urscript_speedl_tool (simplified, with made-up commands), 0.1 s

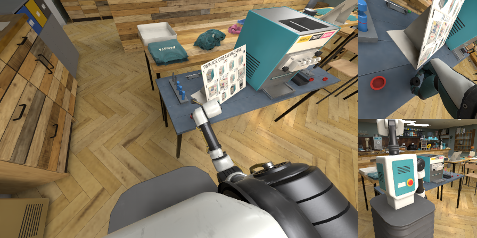R 204 619 436, 0 100 0, 50 0 87, 13, tips 15 26 124, 15 66 125, 7 43 66, -10 41 58, -22 40 53. Base. Head -20 52. Camera 1364, 2 83 55, 100 -3 0

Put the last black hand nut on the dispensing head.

speedl(in_tool([0.001, 0.003, -0.066, 0.00, 0.00, 0.00]), a=5)
rq_move(255)
set_thumb([0.000, 0.000, 0.000])
set_index([-0.004, -0.012, 0.001])
set_middle([0.000, 0.000, 0.000])
set_ring([0.000, 0.000, 0.000])
set_little([0.000, 0.000, 0.000])
set_base([0.000, 0.000, 0.00])
set_head([0.00, 0.00])
